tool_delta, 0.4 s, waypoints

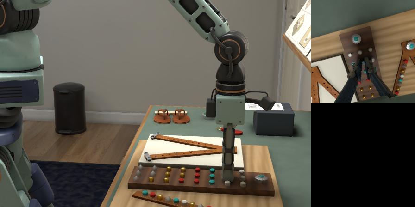R 164 450 1043, 1 100 -1, -12 -1 -99, 11. Base. Camera 498, 0 27 96, 100 0 0

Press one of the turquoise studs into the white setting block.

R500500490500500500489 B500500500
